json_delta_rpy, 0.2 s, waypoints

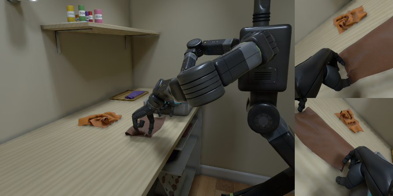R 425 -7 826, -2 6 -100, 96 28 0, 27, tips 15 18 125, 15 76 125, 6 43 73, -10 41 63, -21 39 58. L 442 247 828, 0 -9 -100, -100 -5 1, 26, tips 15 -18 125, 15 -76 125, 6 -43 73, -10 -40 65, -21 -39 57. Base. Camera 77 1053 1191, 38 -89 -24, -92 -39 -2

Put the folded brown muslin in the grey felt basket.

{"right": {"position": {"x": 0.4, "y": 0.7, "z": 5.9}, "grip": 0.30, "thumb": {"thumb_x": 0.0, "thumb_y": -1.5, "thumb_z": -0.1}, "index": {"index_x": -0.2, "index_y": 1.7, "index_z": -0.2}, "middle": {"middle_x": -0.4, "middle_y": 0.0, "middle_z": 1.1}, "ring": {"ring_x": 0.0, "ring_y": -0.1, "ring_z": 1.8}, "little": {"little_x": 0.0, "little_y": 0.0, "little_z": 1.5}}, "left": {"position": {"x": 1.3, "y": -0.1, "z": 5.6}, "rotation": {"roll": 0.0, "pitch": -0.1, "yaw": 0.0}, "grip": 0.29, "thumb": {"thumb_x": 0.0, "thumb_y": 0.6, "thumb_z": -0.1}, "index": {"index_x": 0.0, "index_y": 0.1, "index_z": -0.1}, "middle": {"middle_x": 0.6, "middle_y": -0.3, "middle_z": 2.1}, "ring": {"ring_x": 0.0, "ring_y": 0.0, "ring_z": 1.0}, "little": {"little_x": 0.0, "little_y": 0.1, "little_z": 2.1}}}
